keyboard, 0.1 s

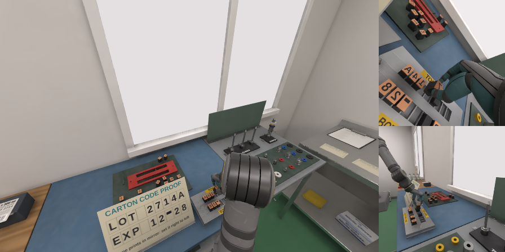R 142 655 459, 8 100 -3, -46 6 89, 8, tips 13 24 104, 13 53 105, 6 37 53. Base. Head -26 31. Camera 742, 0 52 85, 100 0 0

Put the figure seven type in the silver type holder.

> a1 f8 x8
